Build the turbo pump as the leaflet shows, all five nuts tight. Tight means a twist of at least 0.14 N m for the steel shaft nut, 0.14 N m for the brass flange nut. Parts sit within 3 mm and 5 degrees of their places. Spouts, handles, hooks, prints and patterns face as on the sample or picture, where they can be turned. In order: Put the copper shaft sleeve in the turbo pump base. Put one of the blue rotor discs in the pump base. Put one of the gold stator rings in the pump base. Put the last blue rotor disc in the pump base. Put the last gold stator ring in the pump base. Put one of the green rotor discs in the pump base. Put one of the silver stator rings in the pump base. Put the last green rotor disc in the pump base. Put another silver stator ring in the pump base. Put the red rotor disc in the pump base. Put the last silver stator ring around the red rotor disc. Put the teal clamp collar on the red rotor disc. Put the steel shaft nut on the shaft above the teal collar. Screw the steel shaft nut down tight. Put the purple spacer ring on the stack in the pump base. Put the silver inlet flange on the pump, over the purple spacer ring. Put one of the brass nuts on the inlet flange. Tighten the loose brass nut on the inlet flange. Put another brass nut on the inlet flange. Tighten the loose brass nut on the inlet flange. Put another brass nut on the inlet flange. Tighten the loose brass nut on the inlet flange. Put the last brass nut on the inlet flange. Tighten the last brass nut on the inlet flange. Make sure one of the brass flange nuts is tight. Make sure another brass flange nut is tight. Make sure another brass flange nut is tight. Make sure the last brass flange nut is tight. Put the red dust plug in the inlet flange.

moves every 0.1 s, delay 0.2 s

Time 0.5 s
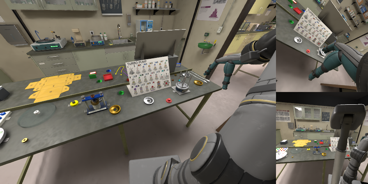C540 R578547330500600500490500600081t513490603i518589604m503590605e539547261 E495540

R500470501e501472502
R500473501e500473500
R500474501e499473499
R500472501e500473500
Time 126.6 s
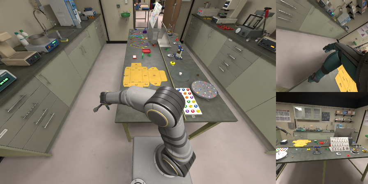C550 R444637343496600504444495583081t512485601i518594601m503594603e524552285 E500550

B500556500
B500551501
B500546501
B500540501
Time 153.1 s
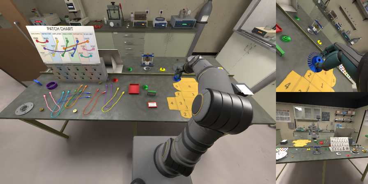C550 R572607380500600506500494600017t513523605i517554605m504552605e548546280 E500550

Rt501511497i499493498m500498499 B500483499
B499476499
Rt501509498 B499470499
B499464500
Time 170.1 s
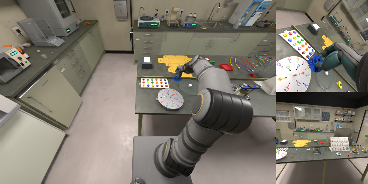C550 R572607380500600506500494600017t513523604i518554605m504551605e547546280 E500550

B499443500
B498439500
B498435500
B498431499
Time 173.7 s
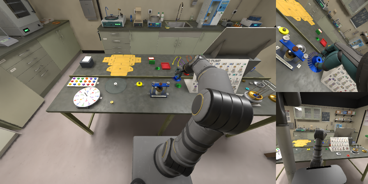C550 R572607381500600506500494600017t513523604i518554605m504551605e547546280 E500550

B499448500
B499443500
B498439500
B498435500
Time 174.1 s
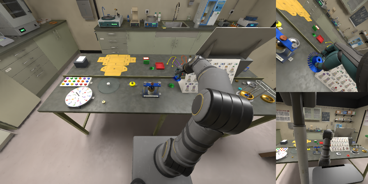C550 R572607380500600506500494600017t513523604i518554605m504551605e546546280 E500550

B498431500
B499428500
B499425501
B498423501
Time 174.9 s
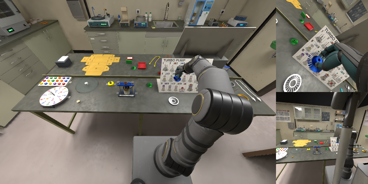C550 R572607381500600506500494600017t513523604i518554605m504551605e544546280 E500550

B498421500
B498423501
B498425501
B498427500
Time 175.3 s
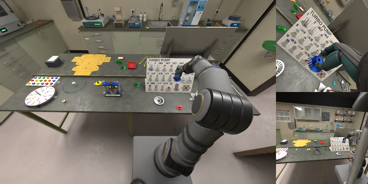C550 R572607380500600506500494600017t513523604i518554605m504551605e544546280 E500550

B498429500
B498433500
B499437500
B499441500
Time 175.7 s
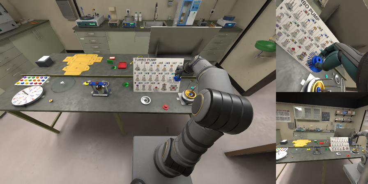C550 R572607380500600506500494600017t513523604i518554605m504551605e545546280 E500550

B499445500
B499451500
B499456500
B499462500
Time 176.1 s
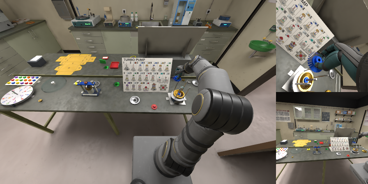C550 R572607380500600506500494600017t513523604i518554605m504551605e546546280 E500550

B499468500
B499475500
B499481501
B500487500
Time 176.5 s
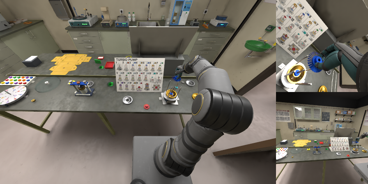C550 R572607380500600506500494600017t513523604i518554605m504551605e547546280 E500550

hold
hold
hold
hold
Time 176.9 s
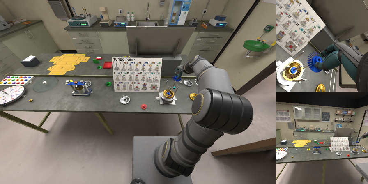C550 R572607380500600506500494600017t513523604i518554605m504551605e548546280 E500550

hold
R495508496
R489517492500501500500
R487525490
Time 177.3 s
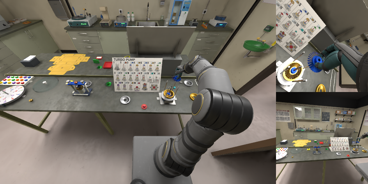C550 R572607380500600506500494600017t513523604i518554605m504551605e548546280 E500550

R489528492
R494528495499501500500
R497526498
R499518500
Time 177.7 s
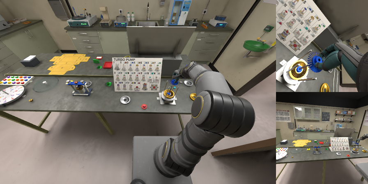C550 R569615378500600506501494600017t513523604i518554605m504551605e547546278 E500550

R500510501
hold
hold
hold
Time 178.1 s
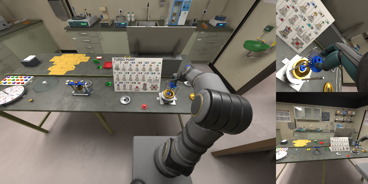C550 R568620377500600505502495600017t513523604i518554605m504551605e548546279 E500550

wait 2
R501504500
R502509500
R502513500
R501513500
R501513500
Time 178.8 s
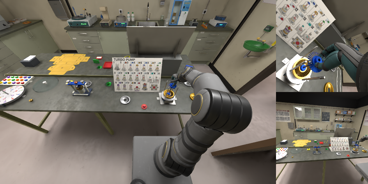C550 R568622377500600505502495600017t513523604i518554605m504551605e548546280 E500550

R500514500
R501517500
R500521500
R501527500
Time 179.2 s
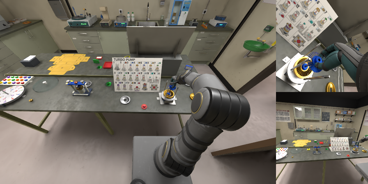C550 R568627377500600505502495600017t513523604i518554605m504551605e549547282 E500550

R500531500
R500534500
R500532500
R501527500
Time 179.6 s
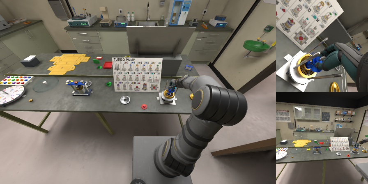C550 R568636377500600505502495600017t513523604i518554605m504551605e551548285 E500550

R501519500
hold
R500504500
hold
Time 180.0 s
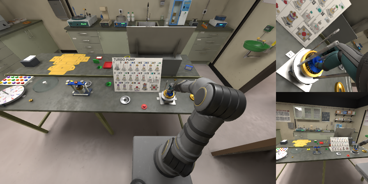C550 R568644377500600505502495600017t513523604i518554605m504551605e556550289 E500550

hold
hold
Rt501503500i500498500
Rt500501500i500499500
Rt500499500i500501500m500501500
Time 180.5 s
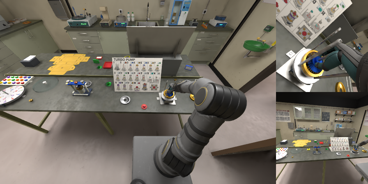C550 R568645377500600505502495600017t513523604i518554605m504551605e556551289 E500550

Rt500499500m500502500
Rt500498500i500502500m500503500
Rt500497500i500503500m500503500
Rt500494500i500506500m500507500
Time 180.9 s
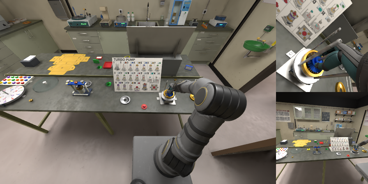C550 R568645377500600505502495600019t513522605i518555606m504552605e556551289 E500550

Rt500490500i500511500m500513500
Rt500486500i500514500m500517500
Rt500483500i500517500m500518500
Rt500481500i500517500m500518500
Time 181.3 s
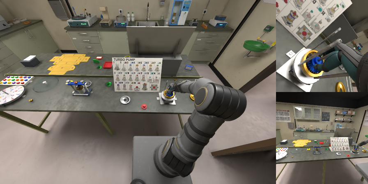C550 R568645377500600505502495600032t513516605i518561606m504560605e556551289 E500550

Rt500482498i500515499m500518500
Rt500482494i500517495m500518497
Rt500487494i500514494m500514495
Rt500492496
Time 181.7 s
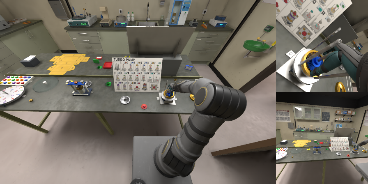C550 R568645377500600505502495600076t513494605i518583606m504583606e556551289 E500550

hold
Ri500501499
hold
hold
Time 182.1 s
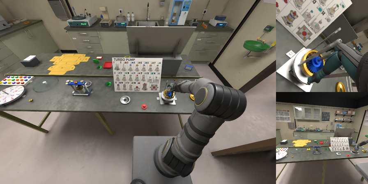C550 R568645377500600505502495600081t513482599i518596600m504596601e556551289 E500550

hold
R500498501
R500487501
R500473501
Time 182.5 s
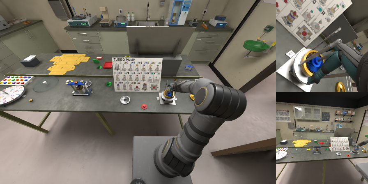C550 R568645377500600505502495600081t513482599i518596600m504597601e556551289 E500550

R500455501
R501443500
R501435500499500500500
R503435500499501500500
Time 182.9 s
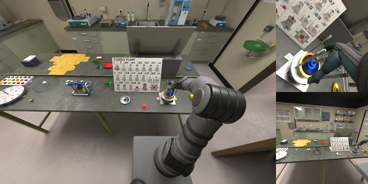C550 R568636377500600505502495600081t513482599i518596600m504597601e552549286 E500550

R516451501499505500500
R532473501499511500500
R547500502499516500500
R555519503499518500500
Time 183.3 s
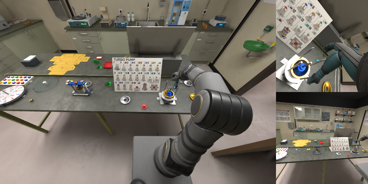C550 R571616377500600505505495600081t513482599i518596600m504597601e548546279 E500550

R558531503500517500500
R559536503500516500500
R559537502500513500500
R559537502500510500500
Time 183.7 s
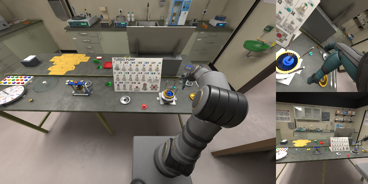C550 R588622378501600503524497597081t513482599i518596600m504597601e551548284 E500550

R559536502
R559536502500502500500
R559536502500498500500
R557536503500496500500
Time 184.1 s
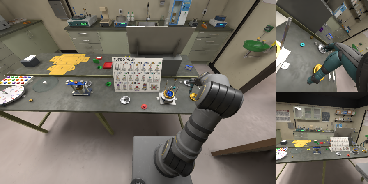C550 R607634379501600503534497594081t513482599i518596600m504597601e560553292 E500550

R552535502500496499500
R544534502500496499500
R529532501
R516529501500498500500
